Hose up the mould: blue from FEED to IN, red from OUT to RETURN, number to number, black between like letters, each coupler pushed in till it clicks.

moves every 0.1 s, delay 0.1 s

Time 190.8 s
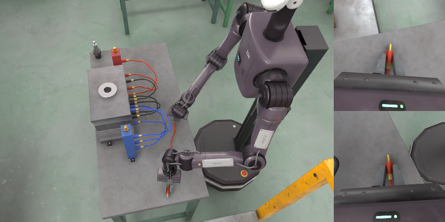C559 R514837446498590543598511482016e567772495 L503837336497591458400500508017e593769353

R510479506500492501500e501500516 L508476505500506500500
R514478510501487503500 L511472511500511500500
R509482518502483506500 L509470520500513501500
R501487525503480509500 L505471529500514502500
R492490530502479512500 L500471538501514503500
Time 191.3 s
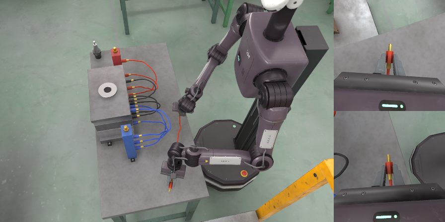C559 R518827451485589542599516502016e568772508 L506825341490591459403499523017e601769354

R485490533501479513500 L497470544501513503500
R482487534501479512500 L497468548501513504500
R481483533500480511500 L498467550502513505500e498504509
R480479532499482509500 L499468552502513506500e496504509
R480476532499483508500 L499468553502513506500
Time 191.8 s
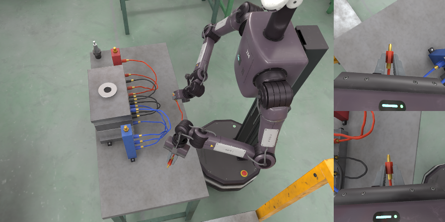C559 R511821466453582532586535537016e560758537 L505810362475590465411493545017e604770357

R480472532499483507500 L499469553503513507500
R479469533499483506500 L498471554503514507500
R481468532499484505500 L498474552503514507500
R484468530499486503500 L498477547504512507500
R488474524499489502500 L498483537504509506500
